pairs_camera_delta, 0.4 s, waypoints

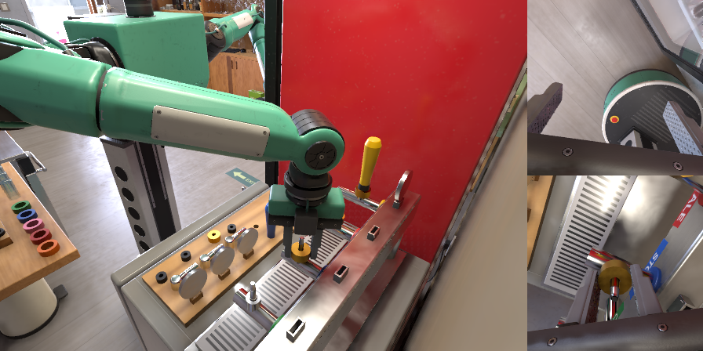R 64 129 505, 0 84 55, 100 5 -8, 33. L 58 -181 1373, 1 84 54, 2 54 -84, 110. Base. Camera 1431, -1 -84 -55

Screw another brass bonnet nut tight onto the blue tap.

R: position x=+0 y=-1 z=+1 rotation rx=+0.0 ry=+25.8 rz=+17.1 grip=-10 | L: position x=+0 y=+0 z=+0 | base forward=+0 left=+0 turn_left=+0.0
